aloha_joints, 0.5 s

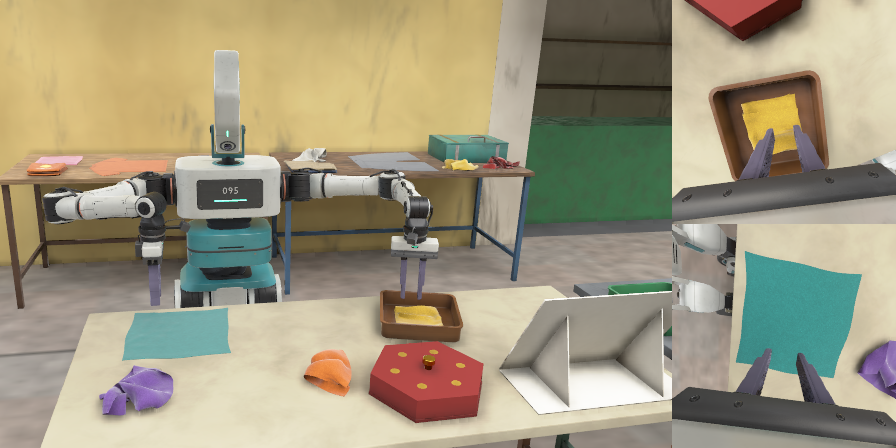R joints 92 51 -82 112 -86 98 -29, 422 -222 903, 0 -1 -100, 100 -1 0, 46. L joints 104 64 -102 74 95 -92 -9, 498 487 897, 0 1 -100, -32 -95 -1, 35. Torso joints 286. Base. Camera 2008 -117 1606, -93 23 -30, 23 97 4
[1.819, 1.123, -1.787, 1.291, 1.663, -1.607, -0.166, 0.28, 1.600, 0.896, -1.437, 1.951, -1.500, 1.713, -0.500, 0.36, 0.286, 0.000, 0.000, 0.000]

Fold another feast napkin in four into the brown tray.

[1.833, 1.076, -1.789, 1.548, 1.694, -1.590, 0.021, 0.32, 1.598, 0.896, -1.438, 1.952, -1.502, 1.711, -0.500, 0.36, 0.286, 0.000, 0.000, 0.000]
